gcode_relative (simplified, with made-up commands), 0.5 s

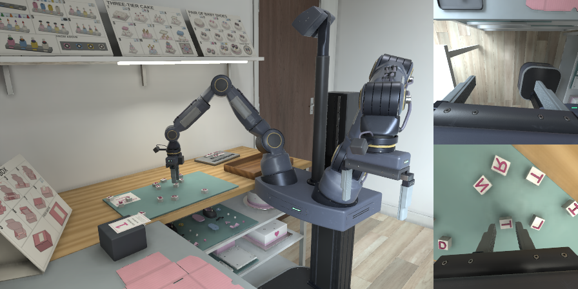R 422 -469 849, 0 0 -100, -71 -70 0, 36. L 421 463 1052, 0 0 -100, 0 -100 0, 110. Base. Camera 1032 762 1339, -56 -80 -23, -81 58 -4

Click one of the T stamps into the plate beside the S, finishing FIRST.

T1 G91 G1 X-0.3 Y0.2 Z-19.1 A0.0 B0.1 C1.7 S35.8
